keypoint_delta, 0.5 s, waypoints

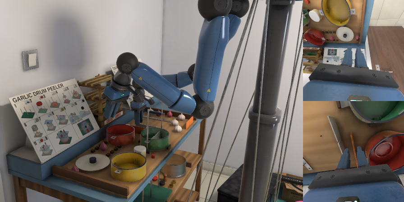R -56 612 1555, 1 100 -1, -42 0 -91, 24. L -149 385 1047, -32 92 23, -60 0 -80, 14. Base. Camera 1480, 1 30 95, 100 -3 0

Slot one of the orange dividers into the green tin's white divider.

R501546499499499501498499501 L500500500 B500500500
